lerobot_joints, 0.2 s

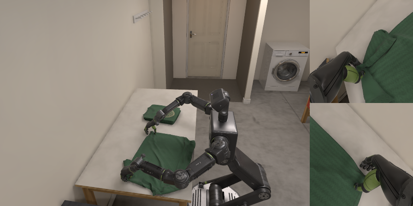R joints 97 41 -111 87 -113 50 -125, 606 -209 21, -4 -1 -100, 100 6 -4, 56, tips 15 12 124, 21 82 126, 4 83 125, -12 84 122, -27 85 109. L joints 72 45 -70 67 72 -54 6, 651 312 16, 0 0 -100, -97 24 0, 0, tips 15 -43 122, 16 -59 125, 4 -56 125, -13 -52 122, -27 -53 109. Torso joints 318. Base. Camera 186 1280 1201, 21 -85 -49, -98 -20 -6
{"right_j1.pos": 96.9, "right_j2.pos": 40.6, "right_j3.pos": -110.8, "right_j4.pos": 86.8, "right_j5.pos": -113.2, "right_j6.pos": 50.5, "right_j7.pos": -125.0, "right_grip.pos": 58, "right_thumb_x.pos": 14.6, "right_thumb_y.pos": 11.6, "right_thumb_z.pos": 124.5, "right_index_x.pos": 20.7, "right_index_y.pos": 82.0, "right_index_z.pos": 125.6, "right_middle_x.pos": 4.1, "right_middle_y.pos": 82.9, "right_middle_z.pos": 125.4, "right_ring_x.pos": -12.4, "right_ring_y.pos": 83.7, "right_ring_z.pos": 121.6, "right_little_x.pos": -27.2, "right_little_y.pos": 85.0, "right_little_z.pos": 109.0, "left_j1.pos": 72.2, "left_j2.pos": 45.1, "left_j3.pos": -70.2, "left_j4.pos": 66.8, "left_j5.pos": 71.7, "left_j6.pos": -54.3, "left_j7.pos": 6.5, "left_grip.pos": 0, "left_thumb_x.pos": 14.9, "left_thumb_y.pos": -42.5, "left_thumb_z.pos": 122.0, "left_index_x.pos": 16.3, "left_index_y.pos": -59.1, "left_index_z.pos": 125.1, "left_middle_x.pos": 4.2, "left_middle_y.pos": -56.1, "left_middle_z.pos": 125.0, "left_ring_x.pos": -13.0, "left_ring_y.pos": -51.6, "left_ring_z.pos": 121.8, "left_little_x.pos": -27.1, "left_little_y.pos": -53.2, "left_little_z.pos": 108.8, "t1.pos": 317.7, "forward.pos": 0.0, "left.pos": 0.0, "turn_left.pos": 0.0}

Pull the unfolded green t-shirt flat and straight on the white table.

{"right_j1.pos": 96.5, "right_j2.pos": 40.4, "right_j3.pos": -110.8, "right_j4.pos": 86.4, "right_j5.pos": -113.4, "right_j6.pos": 50.2, "right_j7.pos": -124.9, "right_grip.pos": 58, "right_thumb_x.pos": 14.6, "right_thumb_y.pos": 11.3, "right_thumb_z.pos": 124.5, "right_index_x.pos": 20.7, "right_index_y.pos": 82.2, "right_index_z.pos": 125.7, "right_middle_x.pos": 4.1, "right_middle_y.pos": 82.8, "right_middle_z.pos": 125.5, "right_ring_x.pos": -12.4, "right_ring_y.pos": 83.0, "right_ring_z.pos": 121.6, "right_little_x.pos": -27.2, "right_little_y.pos": 85.1, "right_little_z.pos": 108.9, "left_j1.pos": 72.0, "left_j2.pos": 45.0, "left_j3.pos": -70.3, "left_j4.pos": 66.6, "left_j5.pos": 71.6, "left_j6.pos": -54.2, "left_j7.pos": 6.4, "left_grip.pos": 0, "left_thumb_x.pos": 19.1, "left_thumb_y.pos": -69.9, "left_thumb_z.pos": 107.6, "left_index_x.pos": 19.6, "left_index_y.pos": -38.7, "left_index_z.pos": 117.0, "left_middle_x.pos": 4.7, "left_middle_y.pos": -46.8, "left_middle_z.pos": 120.7, "left_ring_x.pos": -12.9, "left_ring_y.pos": -52.3, "left_ring_z.pos": 121.8, "left_little_x.pos": -27.5, "left_little_y.pos": -53.6, "left_little_z.pos": 108.9, "t1.pos": 317.6, "forward.pos": 0.1, "left.pos": 0.1, "turn_left.pos": 0.0}
